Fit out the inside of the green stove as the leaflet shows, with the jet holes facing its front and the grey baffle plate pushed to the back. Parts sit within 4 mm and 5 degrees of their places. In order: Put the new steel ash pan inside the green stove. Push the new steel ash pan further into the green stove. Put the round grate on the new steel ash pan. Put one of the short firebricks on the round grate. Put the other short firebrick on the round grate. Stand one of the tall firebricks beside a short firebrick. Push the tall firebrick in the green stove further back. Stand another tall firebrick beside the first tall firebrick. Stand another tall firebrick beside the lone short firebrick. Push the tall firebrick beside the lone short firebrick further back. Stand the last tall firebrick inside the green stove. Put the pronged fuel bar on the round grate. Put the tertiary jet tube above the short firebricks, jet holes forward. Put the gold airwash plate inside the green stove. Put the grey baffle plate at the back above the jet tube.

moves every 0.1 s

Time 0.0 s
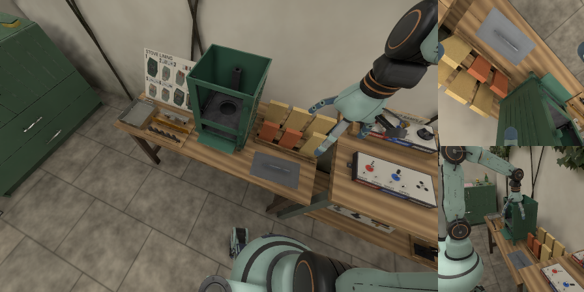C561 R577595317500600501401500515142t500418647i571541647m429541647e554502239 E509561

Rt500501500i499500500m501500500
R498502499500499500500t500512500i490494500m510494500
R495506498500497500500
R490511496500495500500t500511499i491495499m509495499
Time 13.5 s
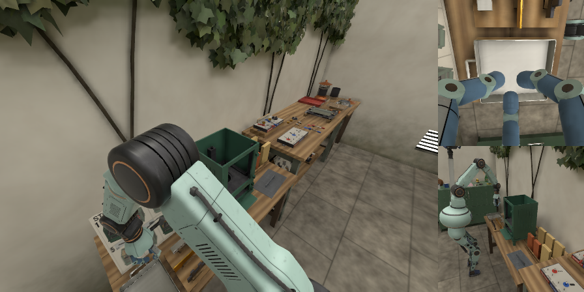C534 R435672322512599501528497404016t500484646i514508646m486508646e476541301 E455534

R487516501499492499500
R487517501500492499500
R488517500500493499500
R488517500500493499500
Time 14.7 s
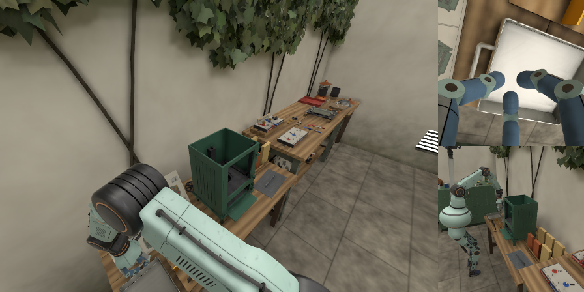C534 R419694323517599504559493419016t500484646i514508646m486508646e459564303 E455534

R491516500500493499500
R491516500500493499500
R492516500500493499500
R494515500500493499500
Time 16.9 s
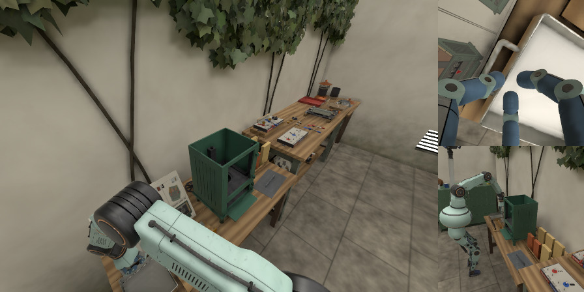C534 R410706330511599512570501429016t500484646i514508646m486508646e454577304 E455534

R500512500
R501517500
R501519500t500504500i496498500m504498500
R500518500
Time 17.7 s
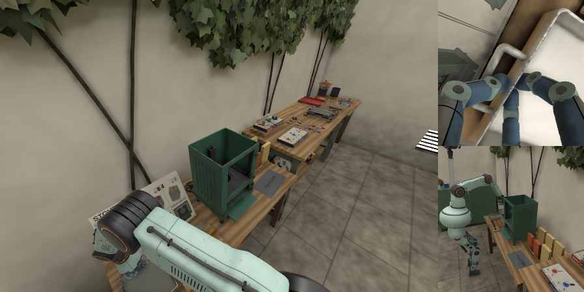C534 R409715330511599512570501429005t500489646i509505647m491505647e452585305 E455534

Ri496497500m504497500
Ri496497500m504497500
Rt500504498i494496496m506496496
Rt500514493i482490487m517490487
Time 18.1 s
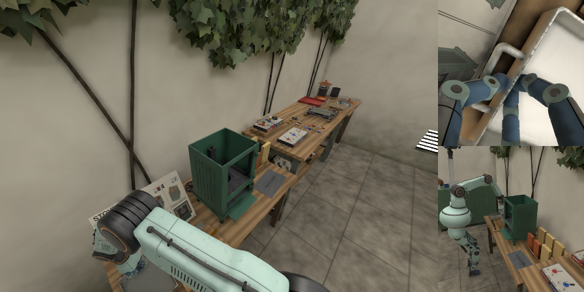C534 R410715330511599512570501429001t500488646i506503647m494503647e452585305 E455534

Rt500522487i473485476m527485476
Rt500523485i472484474m528484474
Rt500523486m528484475
R501500500
R500494500498500498500
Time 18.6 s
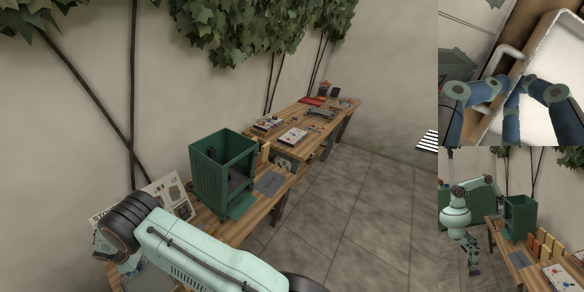C534 R410716329511599512570501429000t500490645i505503645m495503645e452585305 E455534

R500487500497500497500
R500479500495500496500
R501473499494500494500
R500476499494500494500
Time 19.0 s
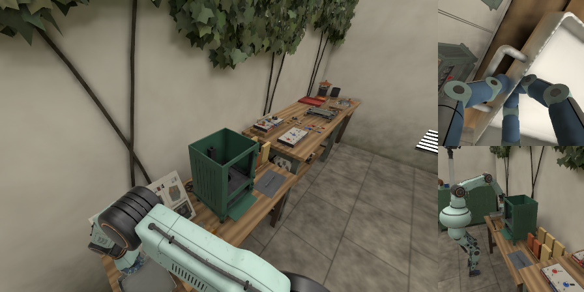C534 R410708329517598506570492429000t500490646i505503645m495503645e454581305 E455534

R500481500495500495500
R500488500
hold
hold
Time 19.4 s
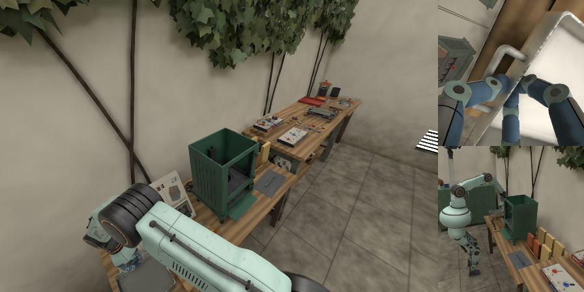C534 R410703329521598503570487429000t500490646i505503645m495503645e454580305 E455534

hold
hold
hold
R501500501
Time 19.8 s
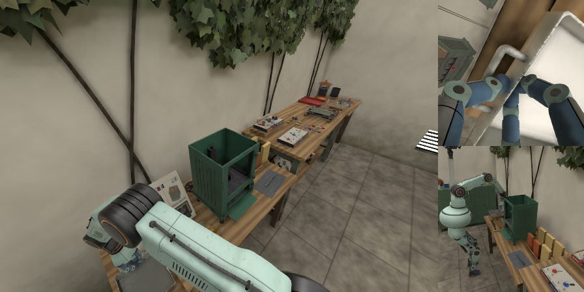C534 R410703329521598503570487429000t500490646i505503645m495503645e454580305 E455534

hold
hold
hold
R503495500499502499500
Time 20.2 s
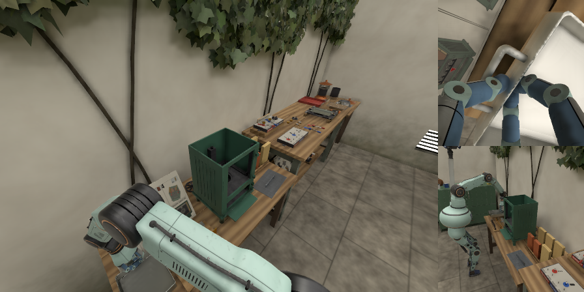C534 R411703329521598503570487429000t500490646i505503645m495503645e454580306 E455534

R506490501499505499500
R510484502500510498500
R515480503500514497500
R522479505500516497500
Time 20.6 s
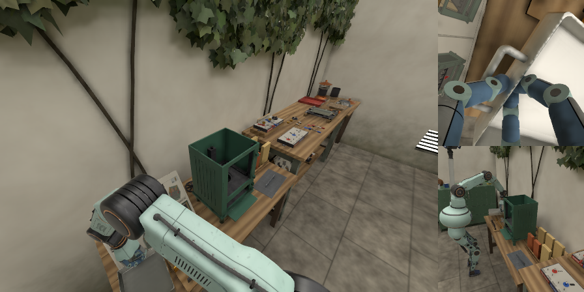C534 R416696330522597500557487419000t500490646i505503645m495503645e457574307 E455534

R528481507499518498500
R532485507499520498500
R534490507499519498500
R536493507499519498500
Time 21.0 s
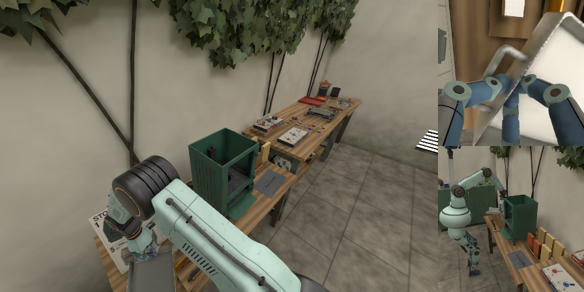C534 R430691333523597494531486406000t500490646i505503645m495503645e464564311 E455534

R538495508498519498500
R539496507498519498500
R539496507499519498500
R540497507499520498500
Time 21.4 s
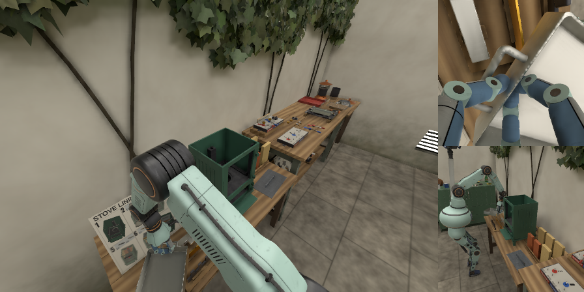C534 R447690337522597487502486401000t500490646i505503645m495503645e472558316 E455534

R539498507499519499500
R539497507499519499500
R540497507499519499500
R540498507499519499500
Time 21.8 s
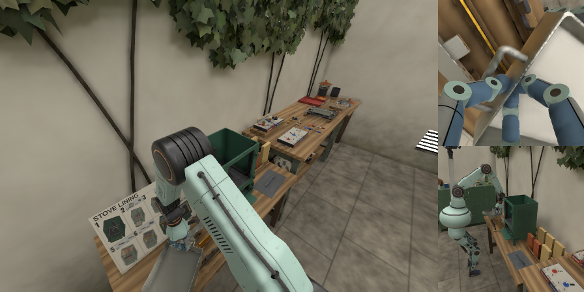C534 R464690340518597481473486405000t500490646i505503645m495503645e481553322 E455534

R541498507499519499500
R541498507499519499500
R540498506499519499500
R540498506499519499500
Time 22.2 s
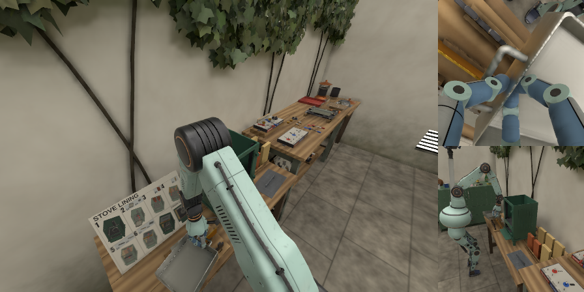C534 R482689343513596476446487417000t500490646i505503645m495503645e491549328 E455534

R540497506499519499500
R541498506500519499500
R540498506500519499500
R540498505500519499500
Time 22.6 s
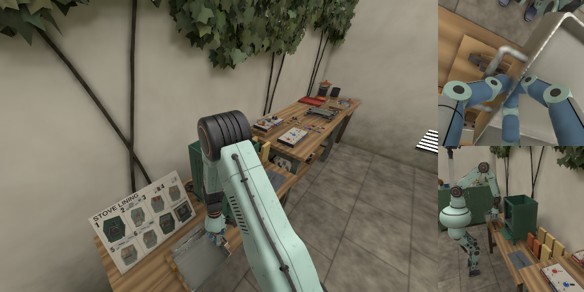C534 R500689345507596474424488436000t500490646i505503645m495503645e503547333 E455534

R540497505500519500500
R540497505500519500500
R541498506501519499500
R541498505501519499500
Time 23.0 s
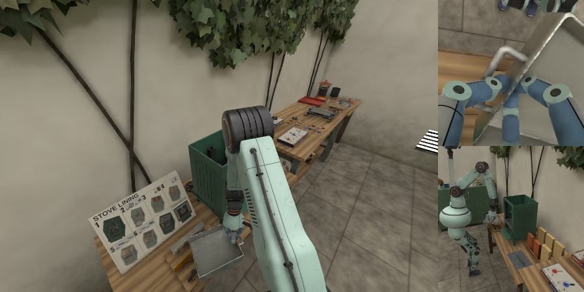C534 R517688348501597475409491461000t500490646i505503645m495503645e516545337 E455534

R539498505500519500500
R539498505501519500500
R539498506501519499500
R538497507501519499500
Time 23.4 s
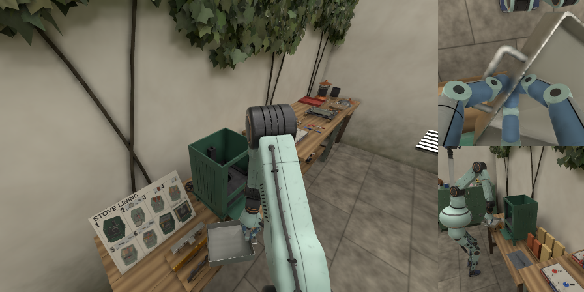C534 R534688351495597477401492489000t500490646i505503645m495503645e529544339 E455534

R537498507501520500500
R536498508502519500500
R534498510502519500500
R530498514502519500500
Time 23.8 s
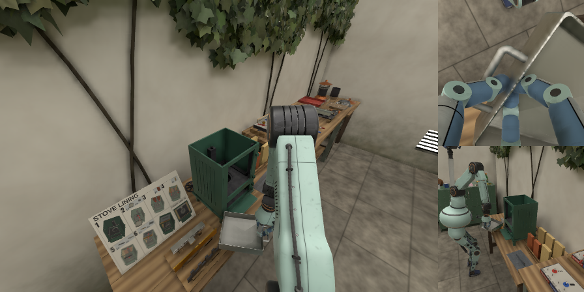C534 R550688355490598482402493518000t500490646i505503645m495503645e542545339 E455534

R527498517502519501500
R524498518503519501500
R521498520504519501500
R518498521503519501500
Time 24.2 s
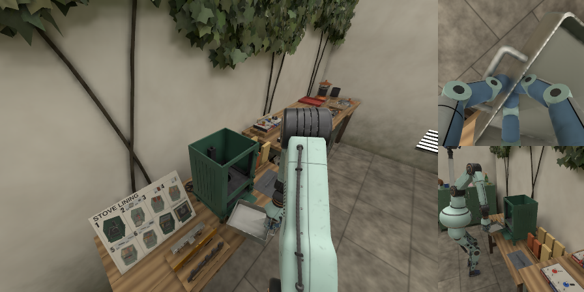C534 R559687362486598489410492542000t500490646i505503645m495503645e550546339 E455534

R516498521503519501500
R513499518503517501500
R509499515503514501500
R505499511503510501500
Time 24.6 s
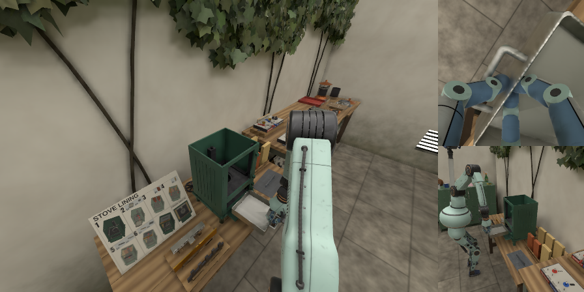C534 R564687371484599497424490565000t500490646i505503645m495503645e555548340 E455534

R502499506502507501500
hold
R500498501502501501500
hold
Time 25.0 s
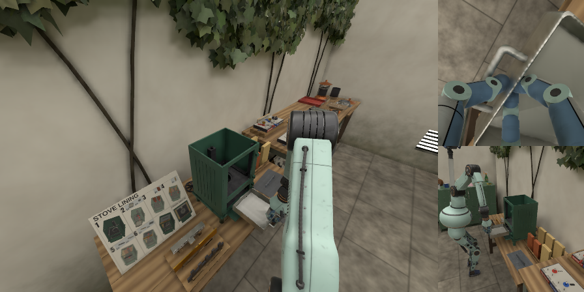C534 R565687372483599499428489568000t500490646i505503645m495503645e555548340 E455534

hold
R500499500
hold
hold
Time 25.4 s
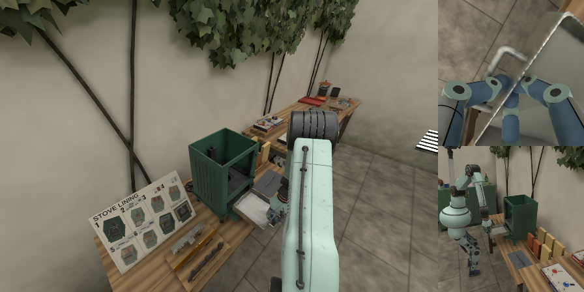C534 R565687372483599499428489568000t500490646i505503645m495503645e555548339 E455534

hold
R499498500
hold
hold
hold
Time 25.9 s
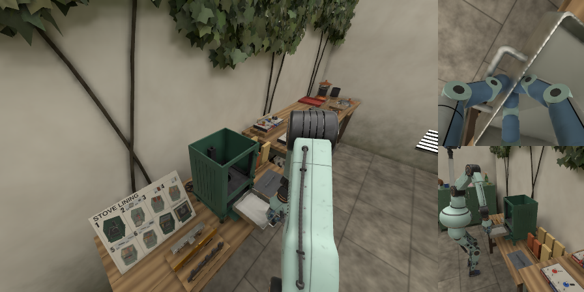C534 R565687372483599499428489568000t500490646i505503645m495503645e555548339 E455534

R497498502
R493498505
R491498507
R490498509
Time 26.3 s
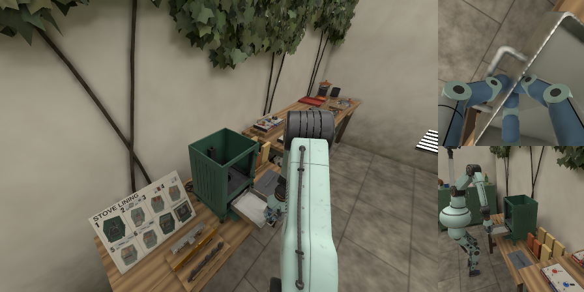C534 R562687374483599499428489568000t500490646i505503645m495503645e553548340 E455534

R489498511
R488498512
R487499513
R486500514
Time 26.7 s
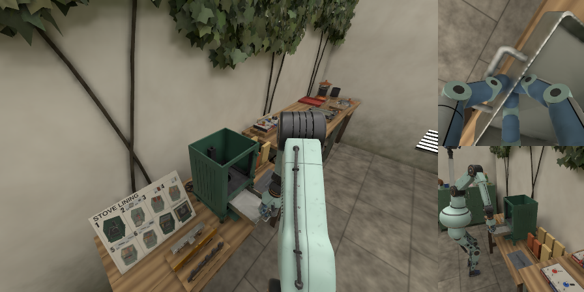C534 R556687380483599499428489568000t500490646i505503645m495503645e550549342 E455534

R484501517
R481502520
R479502521
R478502522
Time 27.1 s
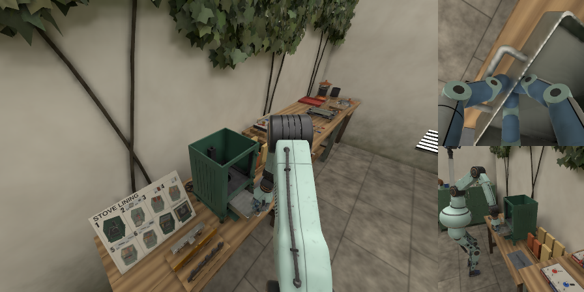C534 R547688388483599498428489568000t500490646i505503645m495503645e545553345 E455534

R477501523
R476501524
R479501521
R482501518
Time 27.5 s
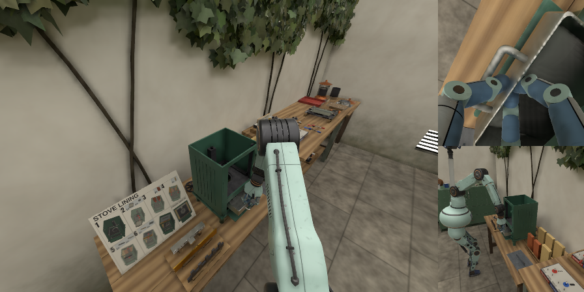C534 R538690398483599498428489568000t500490646i505503645m495503645e539557348 E455534

R487501513
R493502508
R497501504
hold
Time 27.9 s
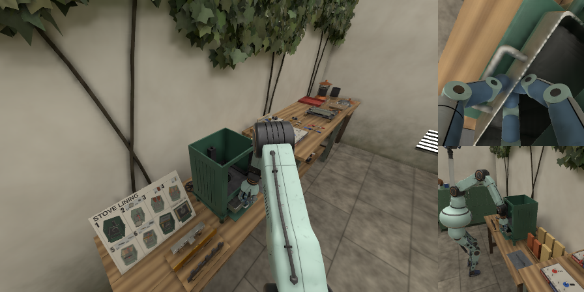C534 R535691401483599499428489568000t500490646i505503645m495503645e537560349 E455534

hold
hold
R500500500499500500500t500512493i485491489m515491489
R500499500t500501500i499500500m501500500
Rt500498500i502501500m498501500
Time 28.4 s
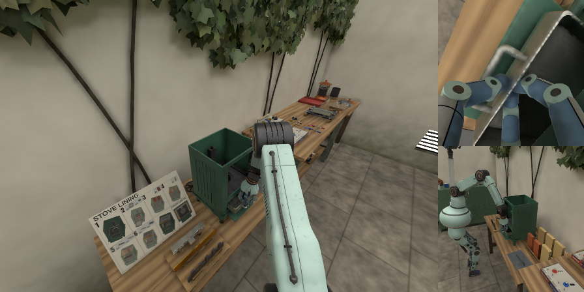C534 R535691401484599497427490568000t500489646i505503646m494503646e537560350 E455534

R500499500501500501500t500496500i503502500m497502500
Ri503502499m497502499
Rt500498499
hold
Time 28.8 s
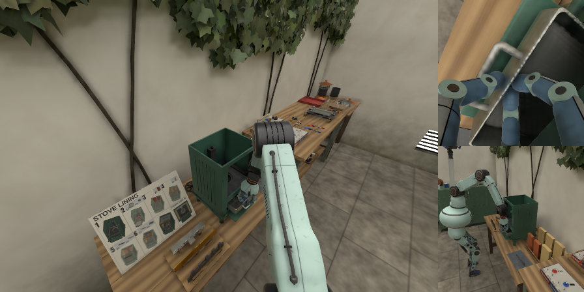C534 R535690401483599498428489568008t500484647i508505645m491505645e537560350 E455534

hold
Rt500501498
hold
Rt500502498
hold
Rt500503498
Rt500504498
